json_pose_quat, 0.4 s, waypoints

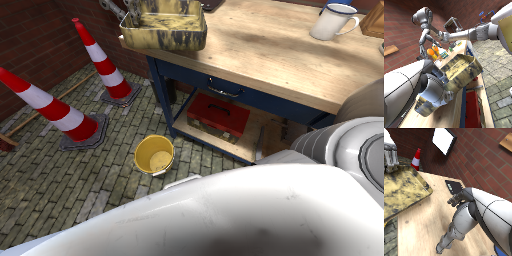R 481 -292 1086, 0 0 -100, 100 0 0, 104, tips 9 -10 133, 25 112 135, 7 113 135, -11 113 131. L 567 -6 990, -13 -35 -93, 34 86 -37, 0, tips 17 -39 133, 25 -55 135, 5 -53 135, -11 -54 131. Camera 118 -22 1138, 48 -16 -86, -31 -95 0
{"right": {"position": [0.481, -0.292, 1.086], "rotation": [0.000, 0.707, 0.707, -0.001], "gripper": 0.104, "thumb": [0.009, -0.010, 0.133], "index": [0.025, 0.112, 0.135], "middle": [0.007, 0.113, 0.135], "ring": [-0.011, 0.113, 0.131]}, "left": {"position": [0.567, -0.006, 0.990], "rotation": [0.033, -0.181, -0.965, 0.187], "gripper": 0.000, "thumb": [0.017, -0.039, 0.133], "index": [0.025, -0.055, 0.135], "middle": [0.005, -0.053, 0.135], "ring": [-0.011, -0.054, 0.131]}}

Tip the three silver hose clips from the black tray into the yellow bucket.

{"right": {"rotation": [-0.001, 0.707, 0.707, 0.000]}, "left": {"position": [0.621, -0.103, 0.978], "rotation": [0.026, -0.177, -0.965, 0.192], "thumb": [0.010, -0.055, 0.127], "index": [0.023, -0.050, 0.133], "middle": [0.006, -0.046, 0.130], "ring": [-0.011, -0.052, 0.130]}}
